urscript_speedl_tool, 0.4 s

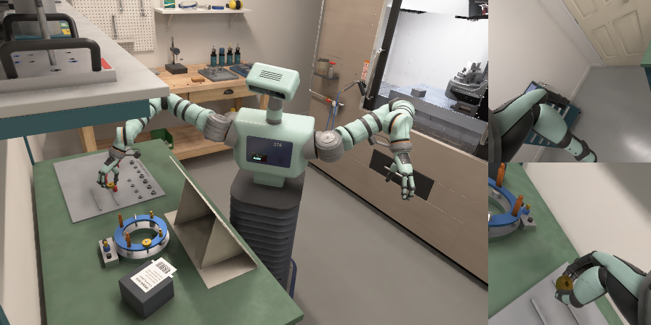R -496 765 1103, 0 100 0, -67 0 -75, 22, tips 13 22 104, 20 57 105, 5 57 105. L 514 577 877, 0 100 0, -19 0 98, 81, tips 13 10 103, 18 -89 104, 3 -90 105. Base. Camera 882, 2 50 87, 100 -5 0

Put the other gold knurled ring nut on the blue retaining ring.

speedl(in_tool([0.227, 0.022, 0.001, 0.01, -0.01, -0.62]), a=5) # right
rq_move(232) # right
set_thumb([0.000, 0.000, 0.000]) # right
set_index([0.000, 0.000, 0.000]) # right
set_middle([0.000, 0.000, 0.000]) # right
speedl(in_tool([0.000, 0.000, 0.000, 0.00, 0.00, 0.00]), a=5) # left
rq_move(0) # left
set_thumb([0.000, 0.000, 0.000]) # left
set_index([0.000, 0.000, 0.000]) # left
set_middle([0.000, 0.000, 0.000]) # left
set_base([0.000, 0.000, 0.000])
